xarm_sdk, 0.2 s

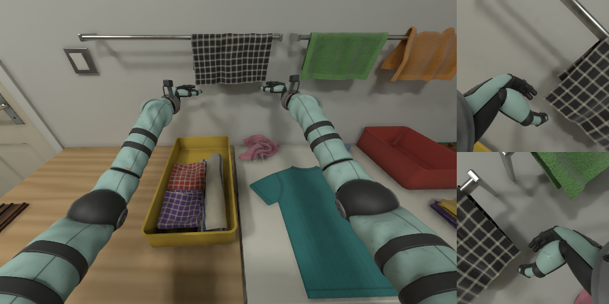R 856 -141 318, 58 81 0, 81 -58 0, 39, tips 12 14 105, 18 65 105, 3 65 105. L 844 121 308, 57 -82 0, -82 -57 0, 40, tips 13 -13 104, 18 -66 105, 3 -66 105. Base. Head 0 24. Camera 207 0 498, 80 0 -60, 0 -100 0
right.set_servo_cartesian([855.8, -141.5, 318.2, 173.3, -89.8, 61.3])
right.set_gripper_position(412)
right.move_thumb(12.2, 13.6, 104.7)
right.move_index(17.7, 65.3, 105.5)
right.move_middle(3.2, 65.3, 105.2)
left.set_servo_cartesian([843.8, 121.5, 308.3, -171.6, -89.9, -63.5])
left.set_gripper_position(421)
left.move_thumb(12.5, -13.2, 104.5)
left.move_index(18.0, -65.8, 105.2)
left.move_middle(3.4, -65.7, 105.2)
base.move(0.0, 0.0, 0.0)
head.move(-0.1, 24.1)

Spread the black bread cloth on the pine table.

right.set_servo_cartesian([855.4, -140.9, 318.3, 170.1, -89.8, 64.5])
right.set_gripper_position(417)
right.move_thumb(12.4, 14.1, 104.7)
right.move_index(17.6, 65.2, 105.5)
right.move_middle(3.3, 65.6, 105.1)
left.set_servo_cartesian([843.5, 120.9, 308.4, -176.8, -89.9, -58.2])
left.set_gripper_position(419)
left.move_thumb(12.5, -13.0, 104.5)
left.move_index(18.0, -65.0, 105.2)
left.move_middle(3.3, -66.1, 105.2)
base.move(0.0, 0.1, 0.0)
